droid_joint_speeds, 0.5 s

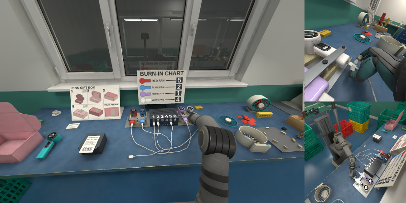R joints 19 35 4 89 115 -33 -50, 607 -227 42, 49 1 -87, 6 -100 3, 3, tips 17 27 91, 15 47 92, 6 38 53. Torso joints 363. Base. Camera 29 154 618, 85 -4 -53, -4 -100 0

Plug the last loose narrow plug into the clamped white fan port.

[-0.04, 0.08, 0.01, -0.13, 0.05, -0.14, 0.02, 1.00, 0.000, 0.014, -0.010, 0.003, -0.012, -0.012, 0.000, 0.000, 0.000, 0.000, 0.000, 0.000, 0.000]
